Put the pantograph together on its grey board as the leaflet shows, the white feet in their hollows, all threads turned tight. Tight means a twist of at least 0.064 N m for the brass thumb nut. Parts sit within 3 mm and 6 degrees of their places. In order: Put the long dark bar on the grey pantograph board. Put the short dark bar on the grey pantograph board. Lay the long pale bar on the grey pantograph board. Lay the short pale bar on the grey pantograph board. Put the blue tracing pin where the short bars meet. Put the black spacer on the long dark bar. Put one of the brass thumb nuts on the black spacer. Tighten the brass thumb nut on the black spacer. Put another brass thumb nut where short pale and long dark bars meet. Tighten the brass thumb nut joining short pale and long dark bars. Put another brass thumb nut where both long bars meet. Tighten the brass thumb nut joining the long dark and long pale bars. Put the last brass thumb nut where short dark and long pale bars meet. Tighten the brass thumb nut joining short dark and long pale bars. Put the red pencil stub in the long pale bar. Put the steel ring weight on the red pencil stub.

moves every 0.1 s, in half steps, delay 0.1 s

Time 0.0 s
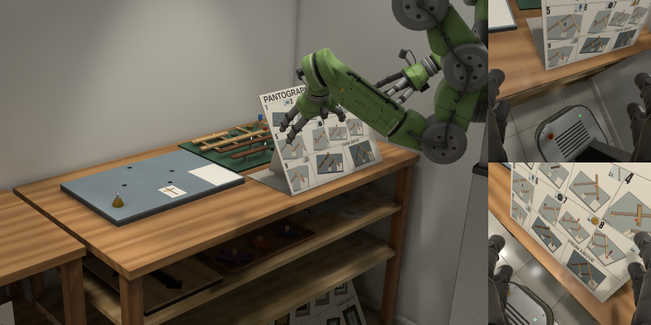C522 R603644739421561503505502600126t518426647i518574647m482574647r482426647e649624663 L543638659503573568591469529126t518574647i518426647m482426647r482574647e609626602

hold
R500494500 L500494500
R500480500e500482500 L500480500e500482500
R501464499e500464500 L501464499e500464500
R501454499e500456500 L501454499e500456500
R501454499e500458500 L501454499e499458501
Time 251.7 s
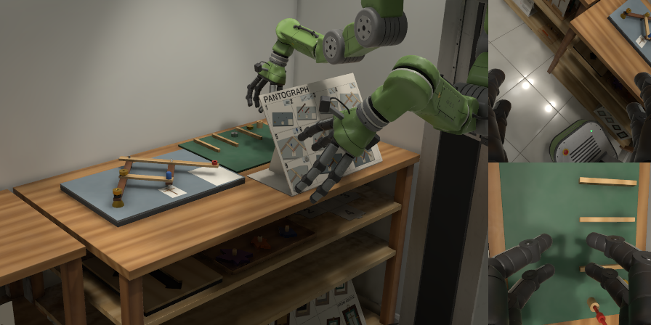C522 R515665779468594491429482568033t518475646i518525647m482525647r482475647e568600716 L529621547439573530509469595126t518574647i518426647m482426647r482574647e616603583

R551510499504434482500
R551510499500434483500
R549510500498434484500
R551510499495436485500
R551510499491434486500
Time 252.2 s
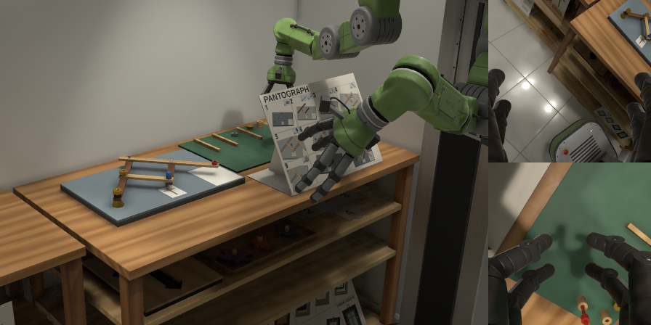C522 R529669779493598481401496513033t518475646i518525647m482525647r482475647e566599722 L530621548439573530509469595126t518574647i518426647m482426647r482574647e616603583

R549510500487436488500
R547510500486440490500
R544510499484446491500
R540510499485452493500
R531514498487460494500
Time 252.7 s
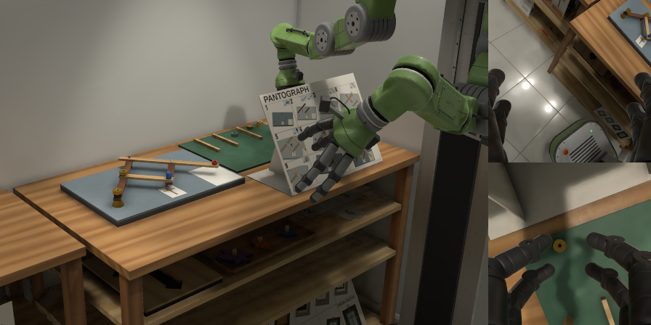C522 R543672779517594472410503456033t518475646i518525647m482525647r482475647e564598728 L530621548439573530509469595126t518574647i518426647m482426647r482574647e616603583

R525522498488468496500
R519532500493480498500
R513538500496488499500
R506530500
R502518499
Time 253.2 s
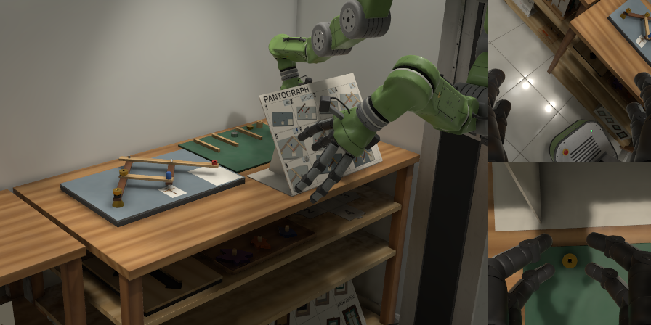C522 R549679778528591468425500434033t518475646i518525647m482525647r482475647e562599732 L530621548439573530509469595126t518574647i518426647m482426647r482574647e616603583

R501508497
hold
R502498499
hold
R502500499
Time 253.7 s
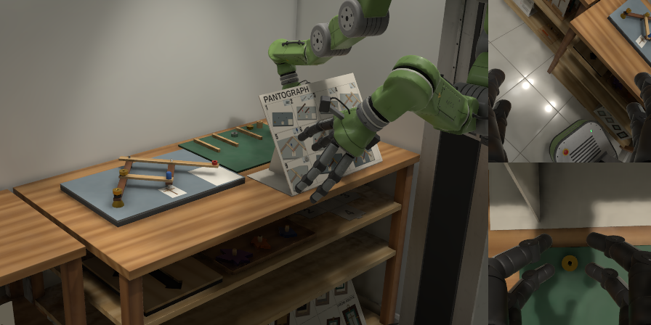C522 R549682778528591468426500433033t518475646i518525647m482525647r482475647e562599732 L530621547439573530509469595126t518574647i518426647m482426647r482574647e616603582

R502508499
R502516499
R502526499
R503534501
R502534499
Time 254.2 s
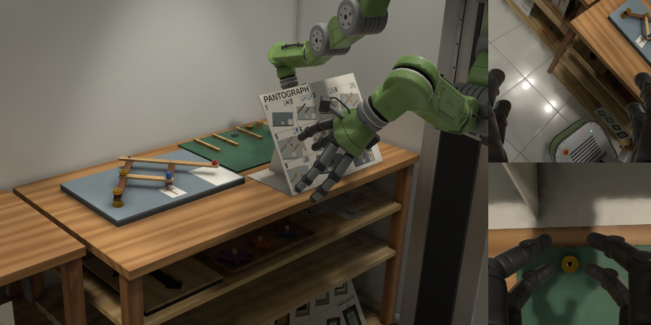C522 R549686778528591468425500433033t518475646i518525647m482525647r482475647e561599734 L530621548439573530509469595126t518574647i518426647m482426647r482574647e616603583

R502528499
R502526499
R502522499
R502516499
R502510499t500502500i500497500m500496500r500504500
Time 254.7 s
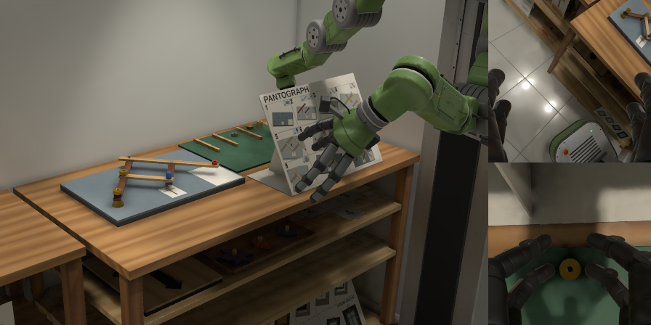C522 R549694778528590468425500433033t518475646i518525647m482525647r482475647e559598738 L530621548439573530509469595126t518574647i518426647m482426647r482574647e616603582

Rt500505500i500495500m500494500r500506500
R502502499i500495500
Rt500505500i500495500m500493499r500506499
Rt500505500i500495500m500493499r500506499
Rt500505500i500495500m500493499r500506500
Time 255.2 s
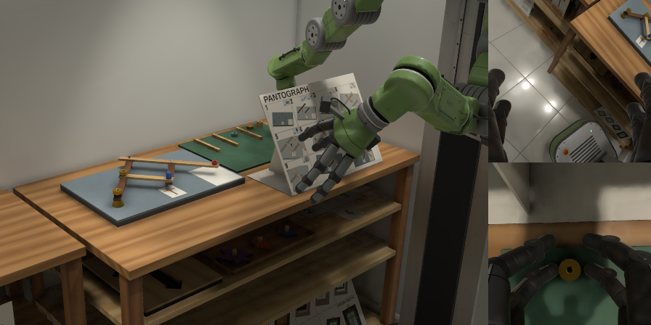C522 R549695778528591469426500433023t518480646i518520647m482524647r482480647e558597739 L530621547439573530509469595126t518574647i518426647m482426647r482574647e616603583

Rt500505500i500495500r500505500
Rt500505500i500495500r500505500
Rt500505500i500495500m500493499r500500499
Rt500505500i500495500m500497499
Rt500505500i500495500
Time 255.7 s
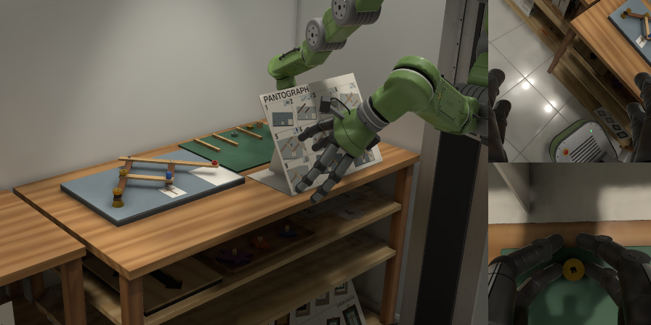C522 R549695778528591468426499433009t518488646i518513647m482524648r482485647e558597739 L530621547439573530509469595126t518574647i518426647m482426647r482574647e616603583

Rt500505500i500495500
Rt500505500i500494499m500498499
Rt500501500i500497499m500496499r500502500
Rt500506497i500490495m500487497r500510497
Rt500503498i500494497m500491498r500506498
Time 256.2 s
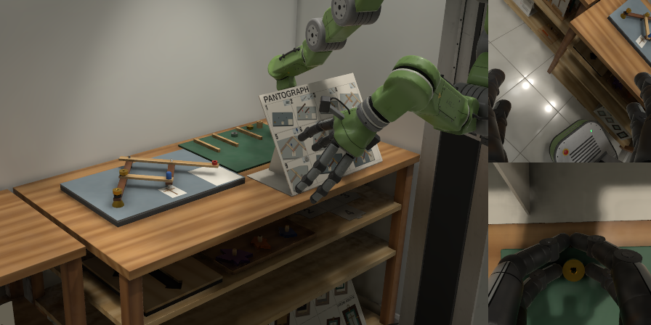C522 R549695778528591468426499433000t518494647i518507647m482524647r482484646e558597739 L530621547439573530509469595126t518574647i518426647m482426647r482574647e616603583

Ri500495498r500505499
hold
hold
hold
hold
Rt500502499
hold
hold
hold
hold
hold
Ri500496499
hold
hold
Ri500496498
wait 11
Rt500502499
hold
Ri500497499
hold
hold
Ri500497498
hold
hold
R502500499
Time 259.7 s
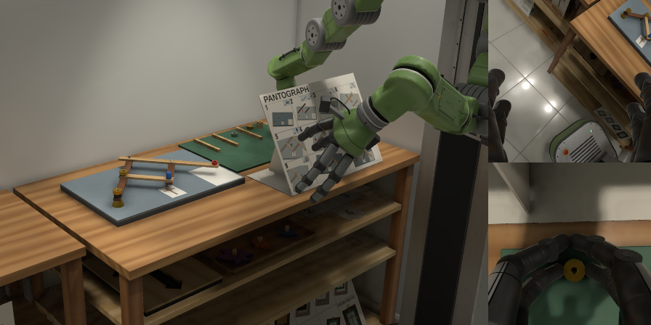C522 R549695778528591468426499433000t518494646i518507646m482524647r482486646e558597739 L530621547439573530509469595126t518574647i518426647m482426647r482574647e616603583

R502492499
R503478501
R502456499
R499438498502504499500e514516467
R496434499506512498500e512508473 Le500502500
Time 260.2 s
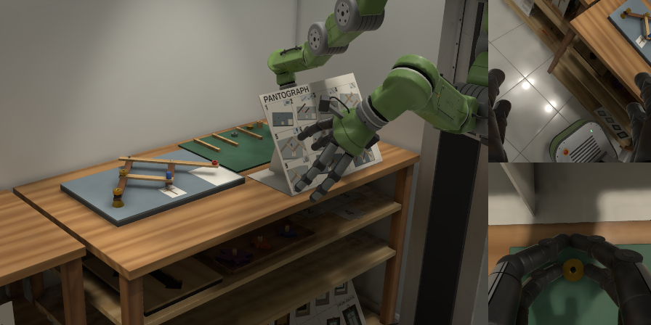C522 R549689779528591469425500434000t518494646i518507646m482522646r482485647e560599736 L529621548439573530509469595126t518574647i518426647m482426647r482574647e616603583

R491440505508520499500
R482452510513532500500
R476464515515542501500
R468470518517552500500i500496499
R465472521520560502500
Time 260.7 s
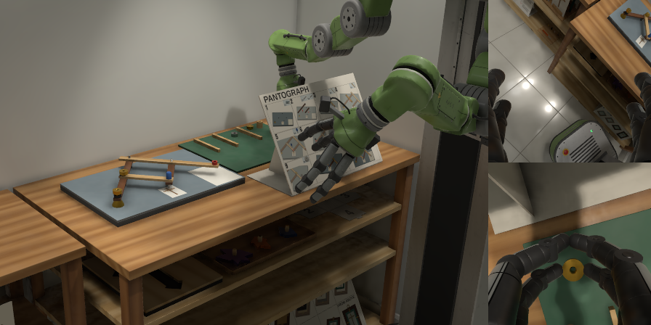C522 R543676782520594473410507458000t518494646i518507646m482522646r482485647e562599730 L530621548439573530509469595126t518574647i518426647m482426647r482574647e616603582

R464472519518562504500
R464470519517562505500
R464470519515562505500
R465472521513564508500
R465472521510564509500
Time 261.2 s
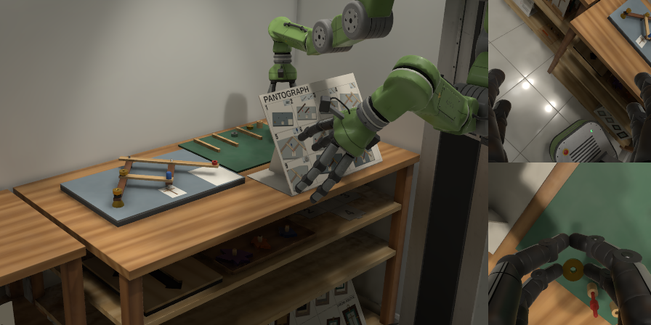C522 R532668788503598483402506517000t518494646i518507646m482522646r482485647e562596730 L530621547439573530509469595126t518574647i518426647m482426647r482574647e616603582

R465472521508564510500
R465472521506564511500
R464472519505564513500
R464470519503564514500
R466472518499562515500
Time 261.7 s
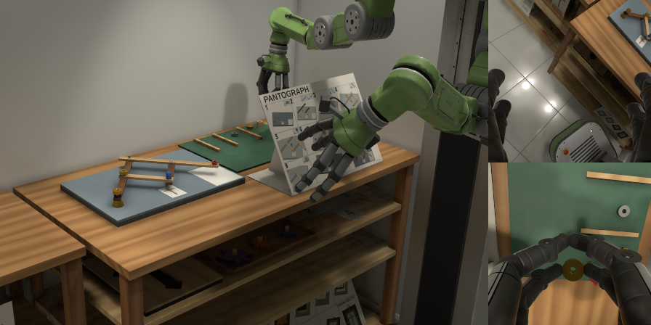C522 R521661794485599492430495571000t518494646i518507646m482522646r482485647e563593729 L530621548439573530509469595126t518574647i518426647m482426647r482574647e616603582

R465472521497562516500
R466472523495562517500
R467472520493560517500
R468474518493556517500
R471476514493550517500
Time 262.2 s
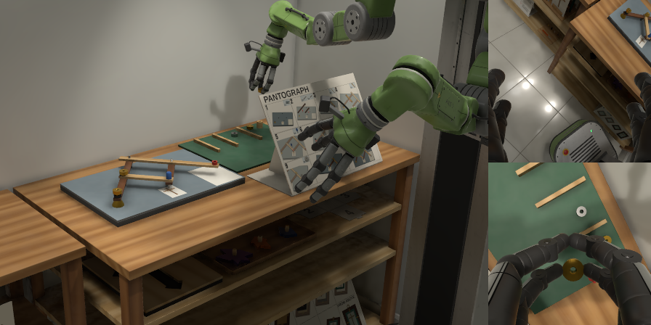C522 R511654800469595501482493598000t518494646i518507646m482522646r482485647e563591730 L530621548439573530509469595126t518574647i518426647m482426647r482574647e616603582

R477480512493540515500
R482484510494532513500
R488488508495524510500
R493492505496516508500
R497494503498510505500
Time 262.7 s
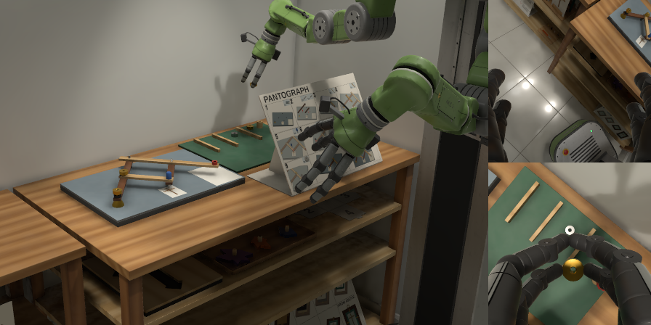C522 R504650804460591507515499599000t518494646i518507646m482522646r482485647e563590730 L530621547439573530509469595126t518574647i518426647m482426647r482574647e616603582

hold
hold
R501498497500500500500
hold
hold
hold
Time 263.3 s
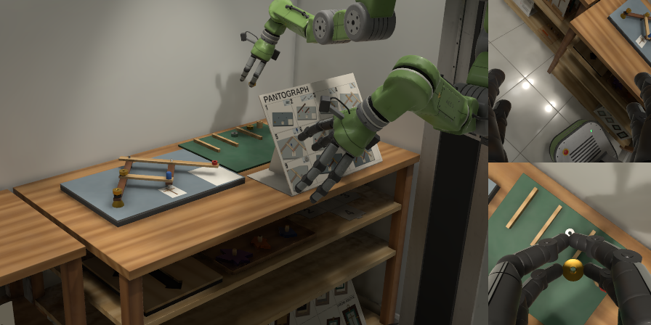C522 R504649804459591507518500598000t518494646i518507646m482522646r482485647e563590729 L530621548439573530509469595126t518574647i518426647m482426647r482574647e616603582

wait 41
R506496500500504500500
R510496503500510500500
R513498506500518500500
R517498507499524498500
R520498508499528498500
R518496509502528499500
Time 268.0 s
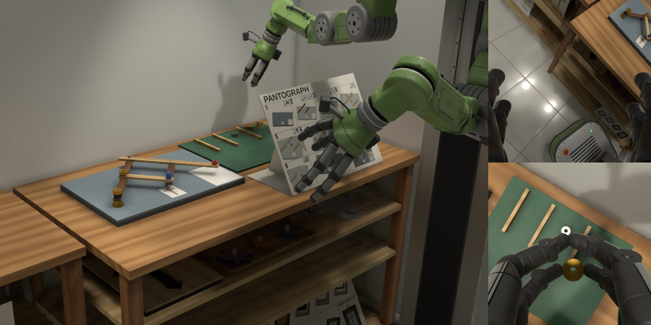C522 R506650805461591512530500595000t518494646i518507646m482522646r482485647e563590728 L530621548439573530509469595126t518574647i518426647m482426647r482574647e616603582

R517498507502526499500
R515498505500520500500
R510496503500514500500
R507496502500508500500
R504498501500504500500
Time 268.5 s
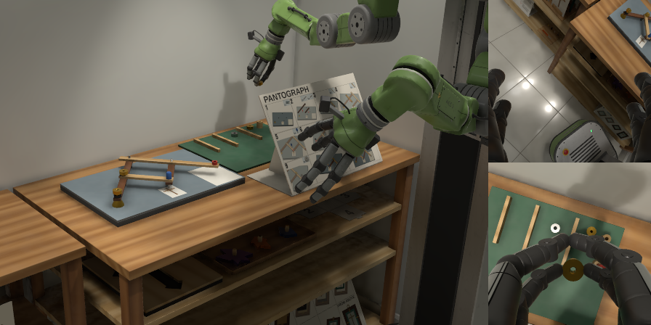C522 R510649807464591520549500587000t518494646i518507646m482522646r482485647e565591725 L530621547439573530509469595126t518574647i518426647m482426647r482574647e616603582

hold
hold
R503498497
hold
hold
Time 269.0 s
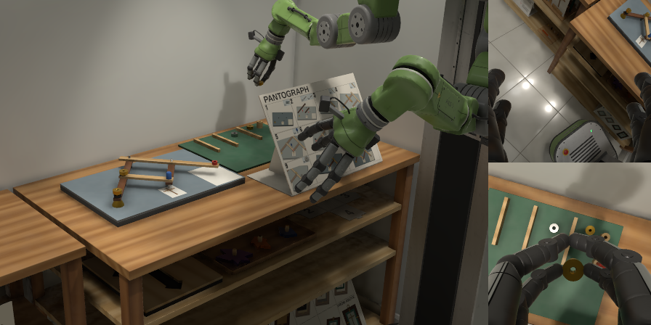C522 R510649808465591521551500586000t518494646i518507646m482522646r482485647e565591725 L530621548439573530509469595126t518574647i518426647m482426647r482574647e616603582

hold
B504500502
B513502506
B526504512
B537505518
B546506522
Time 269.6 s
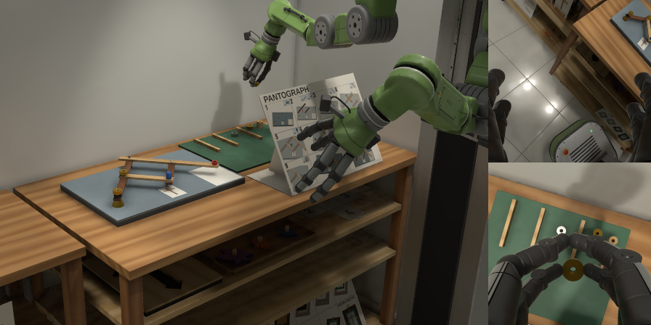C522 R504649803464591520549501587000t518494646i518507646m482522646r482485647e559592720 L529620544437573528508470595126t518574647i518426647m482426647r482574647e612603579

B550508524
B551508525
B546507523
B538506519
B528504514
